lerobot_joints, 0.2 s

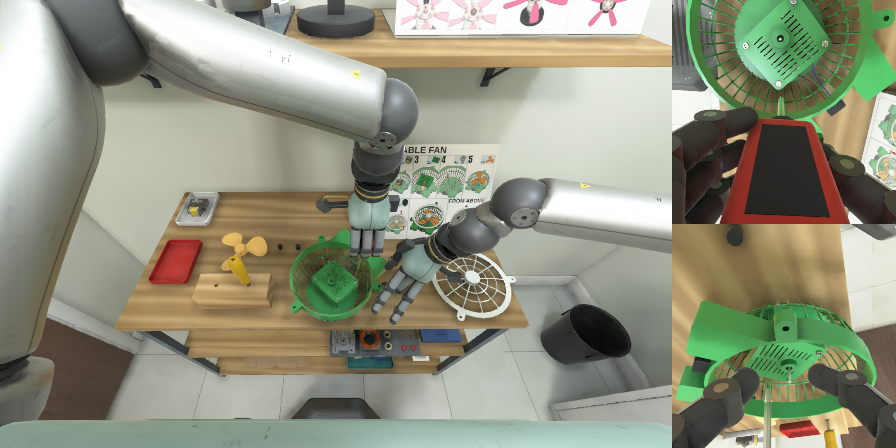R joints 90 59 -104 129 -51 -5 -10, 430 -125 154, 12 46 -88, -97 25 0, 31, tips 0 -25 145, 23 100 131, 0 23 146, -23 96 134. L joints 119 -1 -114 98 -64 24 8, 469 -60 243, 3 2 -100, 100 0 3, 36, tips 0 25 144, 23 -25 147, 0 -28 146, -23 -24 146. Torso joints 778. Base. Head 0 50. Camera 132 -2 700, 64 0 -77, 0 -100 0
{"right_j1.pos": 89.9, "right_j2.pos": 59.2, "right_j3.pos": -103.8, "right_j4.pos": 129.2, "right_j5.pos": -50.8, "right_j6.pos": -5.1, "right_j7.pos": -9.8, "right_grip.pos": 24, "right_thumb_x.pos": 0.0, "right_thumb_y.pos": -25.2, "right_thumb_z.pos": 144.8, "right_index_x.pos": 23.0, "right_index_y.pos": 100.4, "right_index_z.pos": 131.2, "right_middle_x.pos": 0.0, "right_middle_y.pos": 23.2, "right_middle_z.pos": 146.4, "right_ring_x.pos": -23.0, "right_ring_y.pos": 96.4, "right_ring_z.pos": 134.5, "left_j1.pos": 119.3, "left_j2.pos": -1.1, "left_j3.pos": -113.5, "left_j4.pos": 97.7, "left_j5.pos": -63.6, "left_j6.pos": 24.2, "left_j7.pos": 8.5, "left_grip.pos": 28, "left_thumb_x.pos": 0.0, "left_thumb_y.pos": 25.1, "left_thumb_z.pos": 144.3, "left_index_x.pos": 23.0, "left_index_y.pos": -25.2, "left_index_z.pos": 146.6, "left_middle_x.pos": 0.0, "left_middle_y.pos": -28.2, "left_middle_z.pos": 145.6, "left_ring_x.pos": -23.0, "left_ring_y.pos": -24.0, "left_ring_z.pos": 146.4, "t1.pos": 777.7, "forward.pos": 0.0, "left.pos": 0.0, "turn_left.pos": 0.0, "pan.pos": 0.1, "tilt.pos": 50.1}

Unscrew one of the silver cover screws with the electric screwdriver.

{"right_j1.pos": 87.2, "right_j2.pos": 58.7, "right_j3.pos": -104.7, "right_j4.pos": 128.1, "right_j5.pos": -48.8, "right_j6.pos": -7.3, "right_j7.pos": -11.4, "right_grip.pos": 25, "right_thumb_x.pos": 0.0, "right_thumb_y.pos": -25.6, "right_thumb_z.pos": 144.7, "right_index_x.pos": 23.0, "right_index_y.pos": 103.7, "right_index_z.pos": 127.8, "right_middle_x.pos": 0.0, "right_middle_y.pos": 24.3, "right_middle_z.pos": 146.8, "right_ring_x.pos": -23.0, "right_ring_y.pos": 99.7, "right_ring_z.pos": 132.2, "left_j1.pos": 116.8, "left_j2.pos": -1.9, "left_j3.pos": -114.7, "left_j4.pos": 97.4, "left_j5.pos": -62.7, "left_j6.pos": 21.8, "left_j7.pos": 8.8, "left_grip.pos": 17, "left_thumb_x.pos": 0.0, "left_thumb_y.pos": -17.8, "left_thumb_z.pos": 118.2, "left_index_x.pos": 23.0, "left_index_y.pos": 4.1, "left_index_z.pos": 135.7, "left_middle_x.pos": 0.0, "left_middle_y.pos": -15.1, "left_middle_z.pos": 142.6, "left_ring_x.pos": -23.0, "left_ring_y.pos": 4.1, "left_ring_z.pos": 135.4, "t1.pos": 777.8, "forward.pos": 0.0, "left.pos": 0.1, "turn_left.pos": 0.0, "pan.pos": 0.1, "tilt.pos": 50.0}
